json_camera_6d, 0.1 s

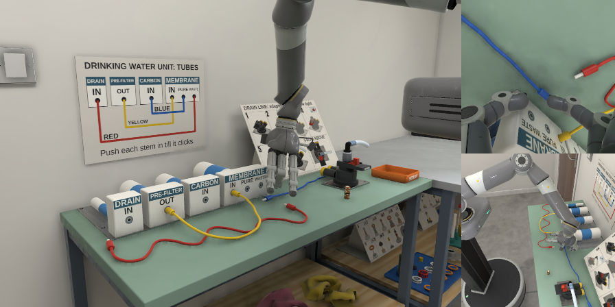R 132 98 1065, -16 98 10, 2 10 -99, 26, tips 0 -26 158, 30 125 157, 0 23 160, -30 123 159. Camera 356, -1 -98 -21
{"arm": {"position": [0.132, 0.098, 1.065], "rotation": [0.986, 0.161, 0.033, 0.016, 0.103, -0.995], "gripper": 0.026, "thumb": [0.000, -0.026, 0.158], "index": [0.030, 0.125, 0.157], "middle": [0.000, 0.023, 0.160], "ring": [-0.030, 0.123, 0.159]}}

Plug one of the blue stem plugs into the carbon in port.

{"arm": {"position": [0.132, 0.121, 1.070], "rotation": [0.986, 0.164, 0.037, 0.019, 0.108, -0.994], "gripper": 0.026, "thumb": [0.000, -0.026, 0.157], "index": [0.030, 0.125, 0.156], "middle": [0.000, 0.023, 0.159], "ring": [-0.030, 0.126, 0.156]}}
